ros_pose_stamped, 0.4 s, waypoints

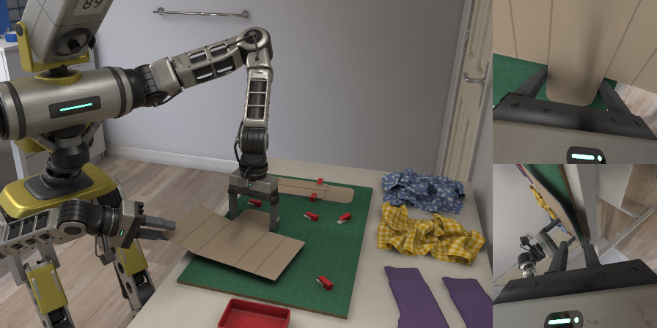R 305 95 59, 34 87 -36, -47 -17 -87, 28. L 371 303 38, 0 0 -100, -94 -34 0, 99. Base. Camera 1141 -407 638, -69 61 -39, 67 75 0
right_pose: {position: {x: 0.3053, y: 0.0950, z: 0.0586}, orientation: {x: -0.766, y: 0.303, z: 0.005, w: 0.567}}
right_gripper: {position: 0.0280}
left_pose: {position: {x: 0.3714, y: 0.3033, z: 0.0376}, orientation: {x: 0.817, y: -0.577, z: 0.000, w: 0.001}}
left_gripper: {position: 0.0995}
base: {forward: 0.0000, left: 0.0000, turn_left: 0.000}

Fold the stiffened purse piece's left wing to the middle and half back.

right_pose: {position: {x: 0.3067, y: 0.0955, z: 0.0573}, orientation: {x: -0.767, y: 0.300, z: 0.007, w: 0.567}}
right_gripper: {position: 0.0062}
left_pose: {position: {x: 0.3713, y: 0.3040, z: 0.0201}, orientation: {x: 0.817, y: -0.577, z: 0.001, w: 0.001}}
left_gripper: {position: 0.0956}
base: {forward: 0.0000, left: -0.0001, turn_left: 0.000}
